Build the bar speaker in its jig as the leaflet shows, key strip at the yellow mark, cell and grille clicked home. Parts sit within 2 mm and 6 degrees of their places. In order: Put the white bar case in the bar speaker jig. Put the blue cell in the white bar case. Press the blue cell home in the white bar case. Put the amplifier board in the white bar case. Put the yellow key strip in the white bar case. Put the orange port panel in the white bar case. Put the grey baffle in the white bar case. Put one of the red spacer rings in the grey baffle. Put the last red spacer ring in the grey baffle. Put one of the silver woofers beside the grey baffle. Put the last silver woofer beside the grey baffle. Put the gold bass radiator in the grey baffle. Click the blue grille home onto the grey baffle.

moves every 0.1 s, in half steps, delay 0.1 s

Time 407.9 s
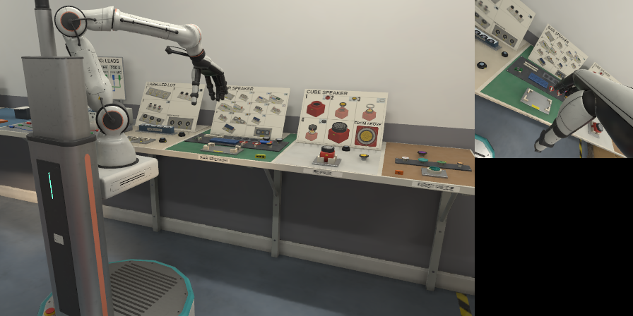C517 R466559661499600501548500588136t521485675i530648677m506649678r482650673l460647646e358485597

hold
R500504500
R500516500e500518500
R500534500e500536500
R500548500e500544500
R500550500e500542500
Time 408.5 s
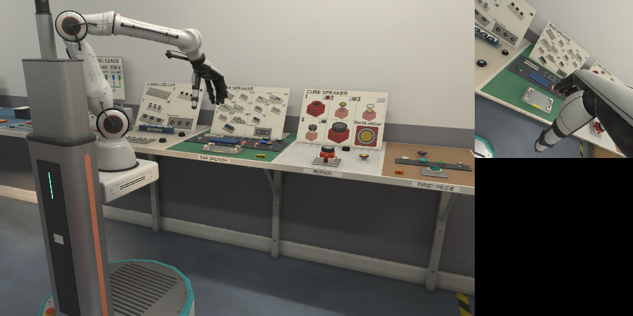C517 R466565661499600501548500588136t521485675i530648677m506649678r482650673l460647646e358489597

R500548500e500542500
R500542500e500542500
R500540500e500542500
R500540500e500542500
R500536500e499542499
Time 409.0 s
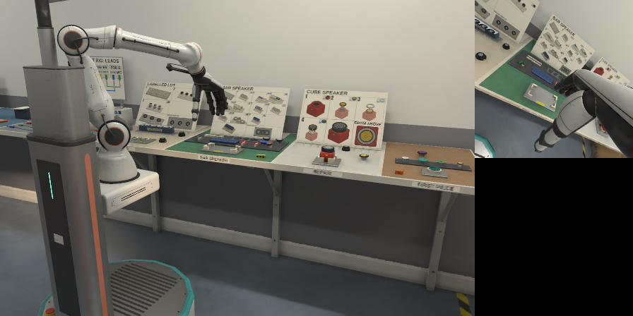C517 R466576661499600501548500588136t521485675i530648677m506649678r482650673l460647646e358500597

R500524500e497540500
hold
hold
hold
hold
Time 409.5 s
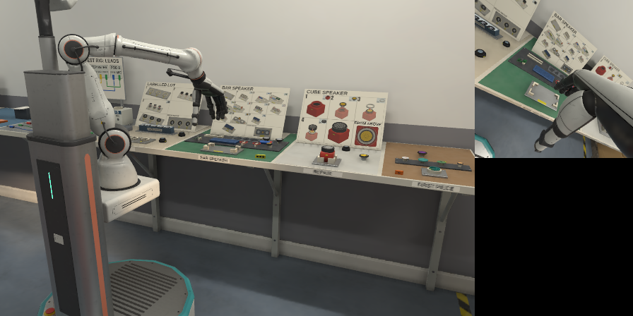C517 R466581661499600501548500588136t521485675i530648677m506649678r482650673l460647646e358508597

hold
B501501500
B506509500
B514520500
B522532500
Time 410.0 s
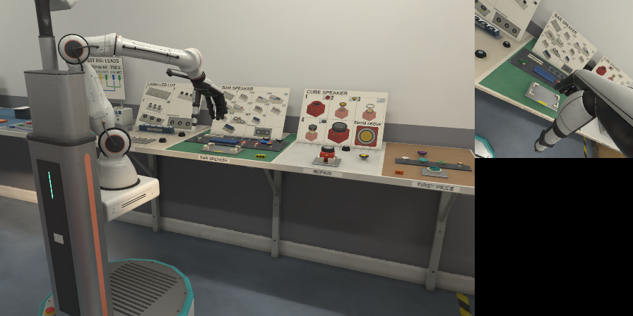C517 R465582663499600501548499588136t521484675i530648677m506649678r482650673l460647646e357507599

B529541500
B532547500
B533548500
B531546500
B527539500
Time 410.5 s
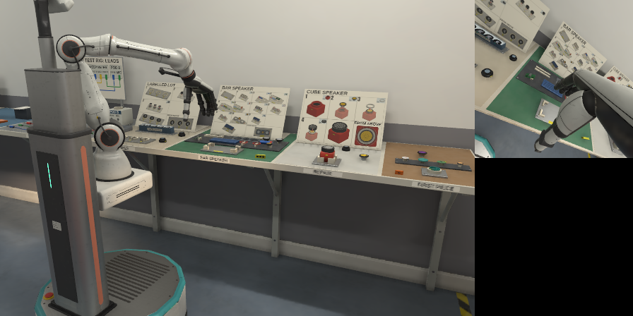C517 R452582689499600501548500588136t521484675i530648677m506649678r482650673l460647646e346507622

R500500497 B520529500
B512518500
hold
hold
hold
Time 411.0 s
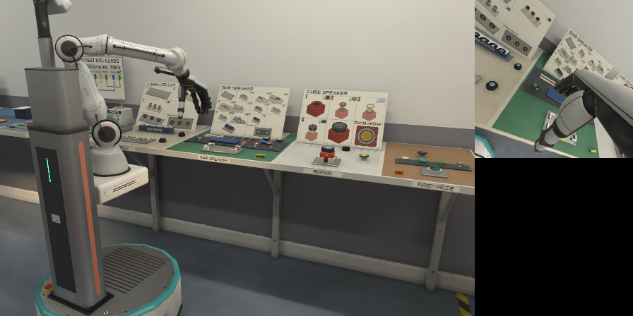C517 R446582701500600500548500588136t521484675i530648677m506649678r482650673l460647646e338508637

hold
hold
R499502517500496500500t500504501i500496501m500496500r500496500l500497502
R497504538500488500500t500510501i500490501m500490500r500490500l500493504
R493506570499480499500t500511501i500488501m500488500r500488500l500492504
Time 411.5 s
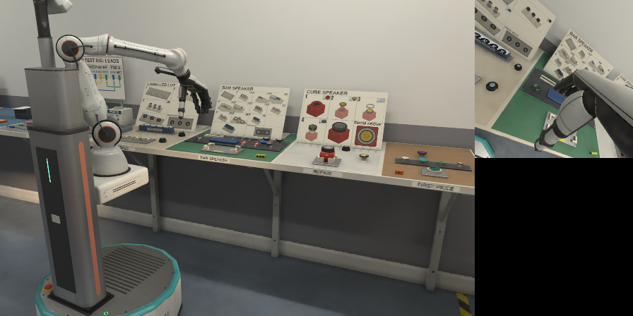C517 R446582703499600501546500589136t521487676i530645678m506647678r482647673l460645647e339507636

R489508596500474500500t500513500i500489500m500488500r500488500l501492504
R477510609500468500500t500512500i500489500m500488500r500488500l501492503
R462512610501466499500t500512500i500489500m500488500r500488500l500494503
R441512602504468499500t500513500i500489500m500488500r500488500l500493503
R426512594506468500500t500511500i500489500m500488500r500488500l500491503
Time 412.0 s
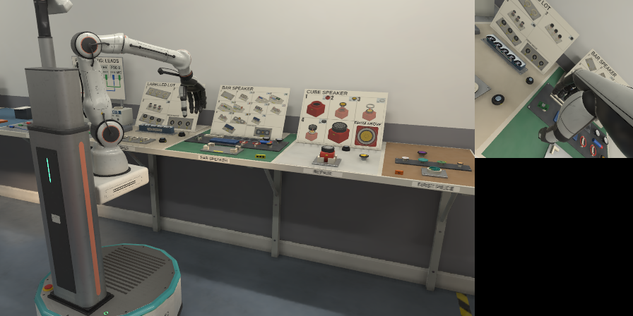C517 R439585729500600498520502598098t521507677i530626678m506626678r482627673l461633653e353504638

R417512588506468500500t500504500i500499500m500499500r500495500l501491502
R411512586504468502500t501516499i500493499m500496499r500496500l500491501
R404512578504470502500t500502500i500497500m500497500l500497500
R397510571504470502500t500510500i500493500m500494500l500498500
R393510564504470502500t499494500i500501500m500498500
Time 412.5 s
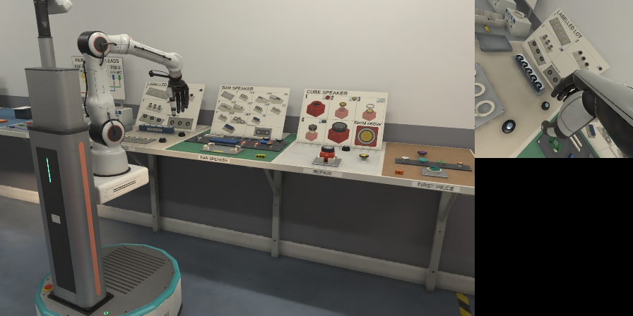C517 R416588752501600498491502600074t522521676i530616678m506617678r482617673l461621655e360504641

R391508561503472503500i500501500
R389508556503472503500m500501500
R391508555503472503500
R389508556503472503500
R391510558503472503500
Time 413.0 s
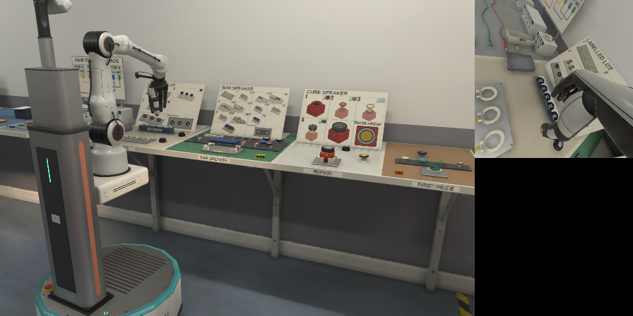C517 R387591768501600498464502593078t521517676i530616678m506616678r482617673l461620655e364504646

R391508558504474504500
R392508557504474504500
R391508555503472503500
R392510557503472503500
R392510557503474503500
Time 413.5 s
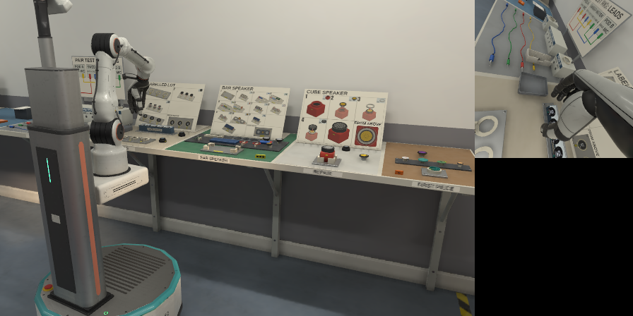C517 R357594784502600499441502581078t521517676i530616678m506616678r482617673l461620655e366505660

R392510557503474503500
R391510558503474503500
R394510558503474506500
R395508557504474504500
R392510557503474503500
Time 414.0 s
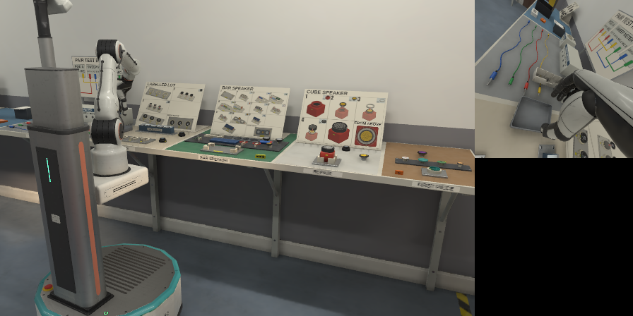C517 R331597798501600499425502566078t521517676i530616678m506616678r482617673l461620655e362511680

R392510557503474503500
R394510558503474503500
R397508555503476503500
R405508550503478503500
R431506537501484504500
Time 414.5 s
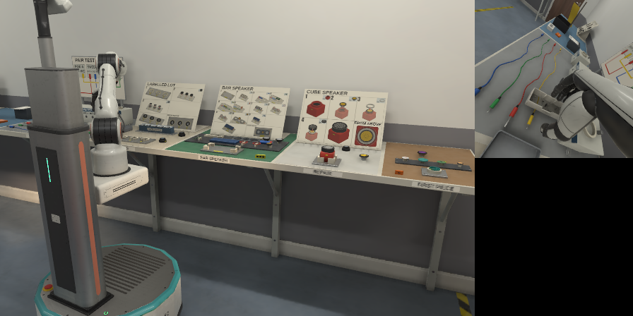C517 R302600814502600499411502545078t521517676i530616678m506616678r482617673l461620655e352526703

R458502525503490503500
R480498510
hold
R501496499
hold
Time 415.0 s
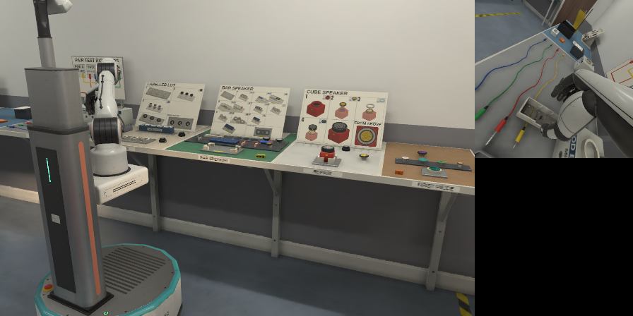C517 R291601820501600500407501537078t521517676i530616678m506616678r482617673l461620655e347537712

R503498500
R510502499
R518506500
R521508500
R518508500
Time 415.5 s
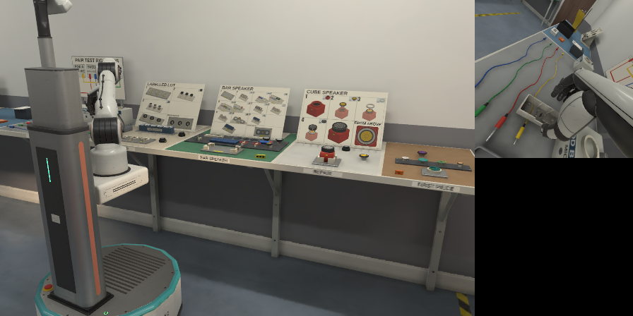C517 R293602821501600500407501538078t521517676i530616678m506616678r482617673l461620655e348536712

R511504498
R506500497
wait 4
R502496496
hold
R502496496
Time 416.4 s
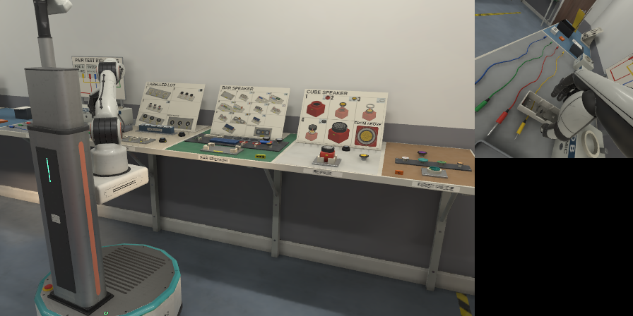C517 R295604821501600500407501538078t521517676i530616678m506616678r482617673l461620655e349536712

hold
hold
R496508496501498501500
R492520497
R489538497
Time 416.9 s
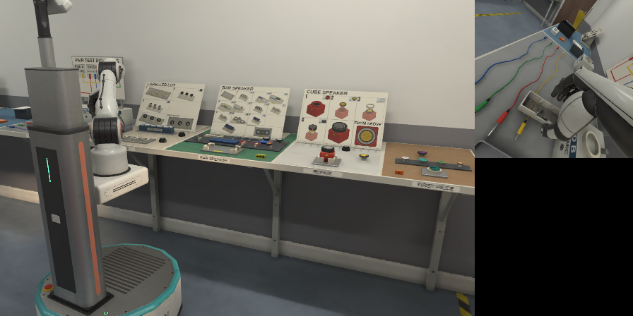C517 R295605820500600500407500537078t521517676i530616678m506616678r482617673l461620655e349536712

R492548497499500501500
R494550497
R499542496
R500526497
R500512497
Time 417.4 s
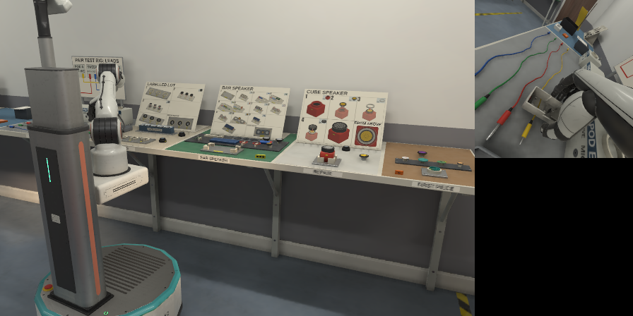C517 R293617820499600499407500537078t521517676i530616678m506616678r482617673l461620655e349538713

hold
hold
hold
R501498499
Rt500504500i500497500m500498500r500497500l500499500
Rt500509500i500492500m500492500r500492500l500493500
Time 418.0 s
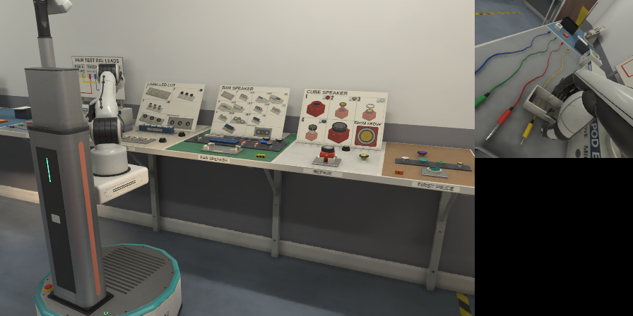C517 R293618820499600500407499537078t521517676i530616678m506616678r482617673l461620655e349538713

Rt500512500i500488500m500488500r500488500l500490500
Rt500511500i500488500m500488500r500488500l500490499
Rt500510500i500489500m500489500r500489500l500490500
Rt500502500i500494500m500495500r500495500l500491500
Ri500498499m500501499r500499500
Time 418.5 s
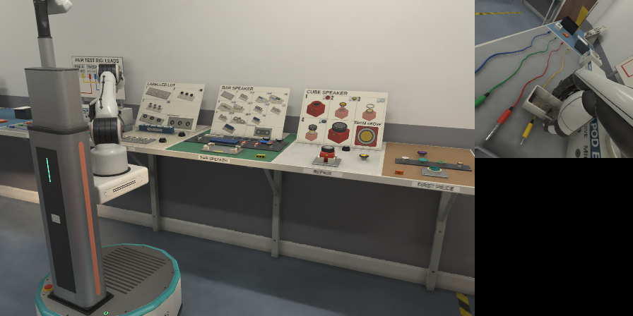C517 R293618820499600500407499537053t521528677i530602679m506602678r482601673l461605655e349538714

Rt501510498i500496499m500501499r500499500
Rt501518496i500493498m500499499r500498499
Rt501518496i500491498m500496499
Rt501518497i500489498m500494499l500498500
R500494497t500517497i500488498l500499500
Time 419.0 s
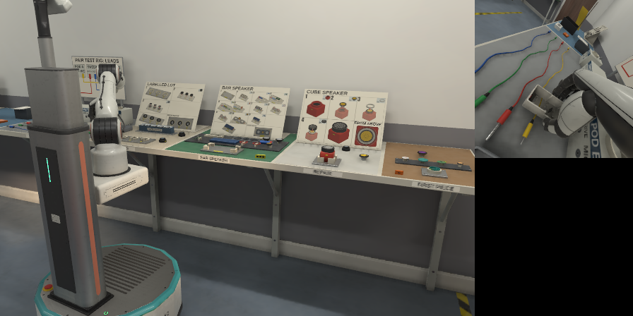C517 R293619820499600500407500537051t522530676i530602678m506603677r482602673l461601655e349538714

R500490497
R500480497t500518497l500499500
R500470494
R499458493
R498454491
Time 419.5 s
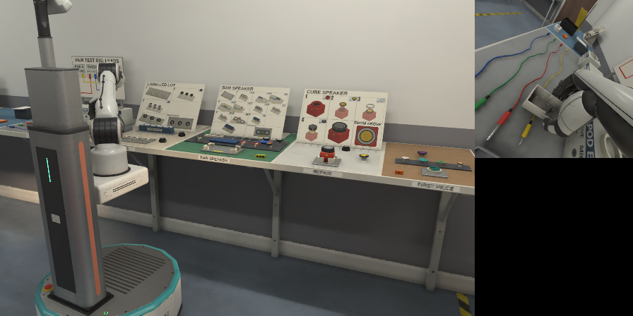C517 R293614820499600500407499537051t522529676i530601678m506602677r482601672l461600655e349537713

R498460491
R500472494
R500486497
R500494497t499519496
hold
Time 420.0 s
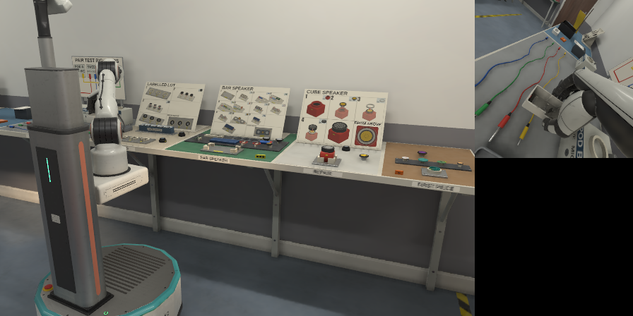C517 R292607819499600500407499537051t522529676i530601678m506602677r482601672l461600655e349535711

hold
R500478497
R500456497
R500428497
R501412499
R501420499
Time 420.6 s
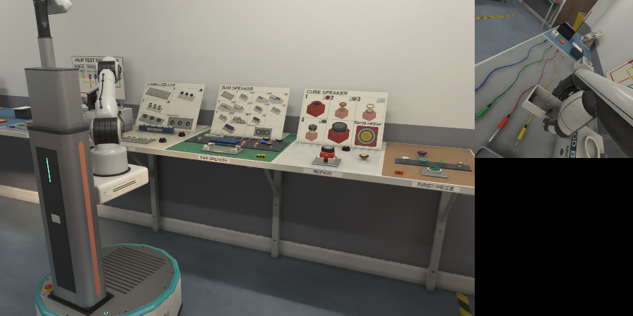C517 R292599819499600500407499537051t522529676i530601678m506602677r482601672l461600655e349535711

R500448497
R500474497
hold
hold
hold
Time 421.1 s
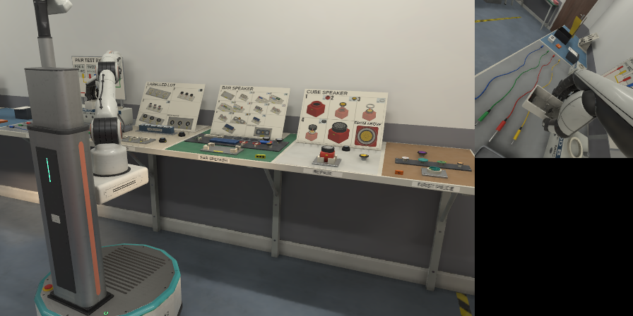C517 R292587819499600500407500537051t522529676i530601678m506602677r482601672l461600655e349536712

Rt498518496r500499500l501499500
B499495500
B498487500
B497478500
B496470500
B495462500
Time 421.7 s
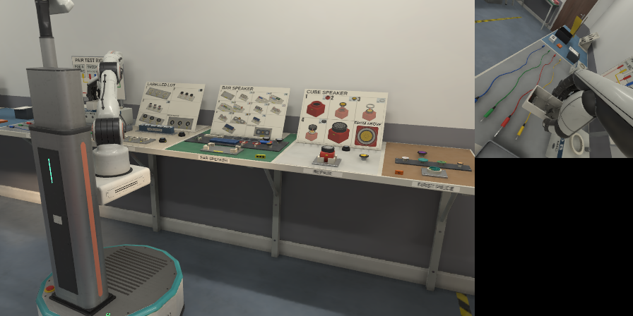C517 R296587816500600500407500537051t521529676i530601678m506602677r482602673l461601655e353536709

B494454500
B494448500
B493443500
B492437500
B491434500
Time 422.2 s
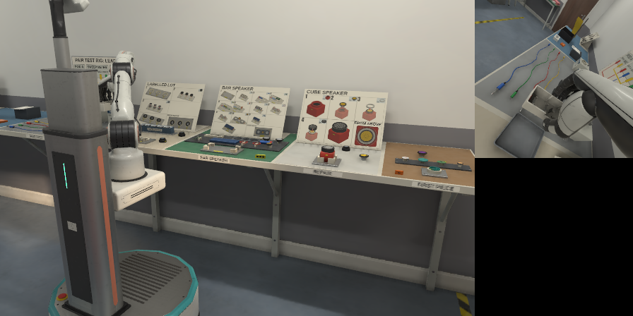C517 R317587801500600500407500537051t521529676i530601678m506602677r482602673l461601655e374536693

B491431500
B491430500
B491431500
B491432500
B492434500
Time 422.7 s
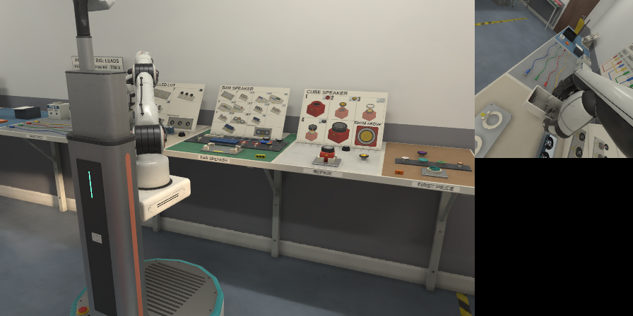C517 R348587779499600500407499537051t521529676i530601678m506602677r482602673l461601655e404536672

B492438500
B492442499
B493448499
B494455500
B495462500
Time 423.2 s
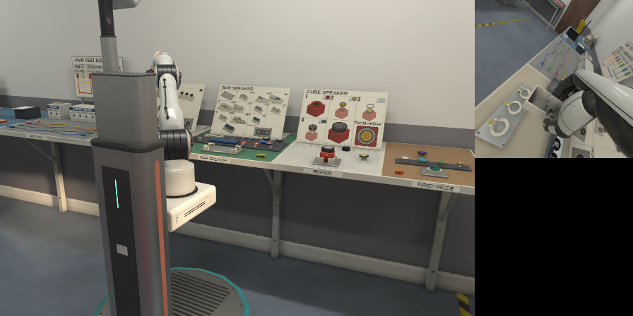C517 R374587759499600500407499537051t521529676i530601678m506602677r482602673l461601655e430536652

Rt500519497i499490498r501498500l500499500 B496471500
B498479500
B499488500
hold
hold
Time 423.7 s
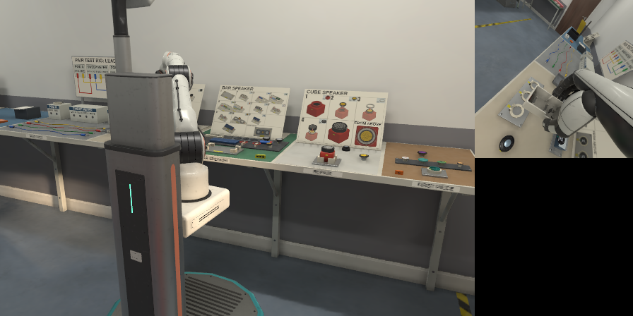C517 R386587751499600500407499537051t521529677i529601678m506602677r483602673l461600655e442536644

hold
hold
R516500488500508500500
R534504478500516500500
R553506466500522500500
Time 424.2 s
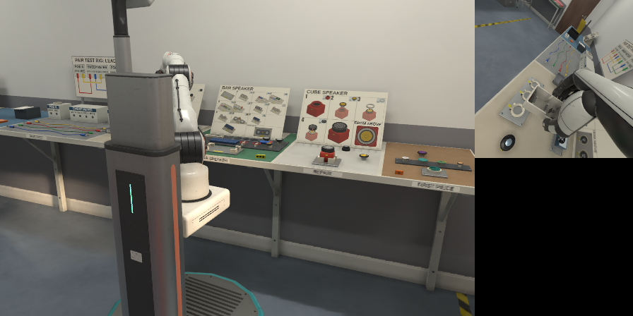C517 R387588750499600499408500539051t521529677i529601678m506602677r483602673l461600655e443534642

R563510459500528500500
R572514454501532499500
R579516447501536499500
R589516441501542499500
R597518434500546500500
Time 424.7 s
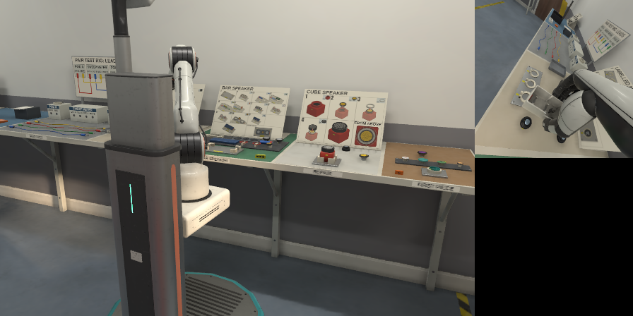C517 R404592740499600500422499563051t521529677i529601678m506602677r483602673l461600655e450516622

R601520433499546499500
R605524432499548499500
R605524432500548497500
R605522432499548496500
R607522433497548497500
